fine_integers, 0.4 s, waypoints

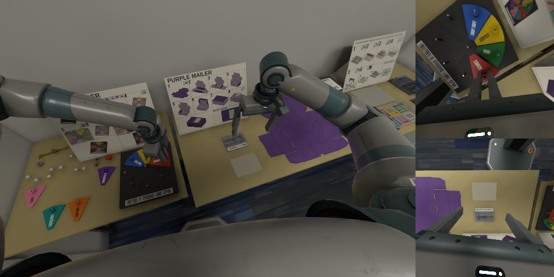R 462 -243 1019, 0 0 -100, 0 100 0, 128. L 475 128 880, 0 0 -100, 96 -28 0, 16. Base. Camera 126 -13 1519, 55 -9 -83, -17 -99 0
46234,-24341,101889,1,-31397,-18,12800,47487,12797,88018,25140,18819,-69,1568,0,0,0

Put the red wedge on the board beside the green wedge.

46234,-24329,101890,2,-31396,2,12800,47467,12976,85176,25191,18855,18,0,2,5,2
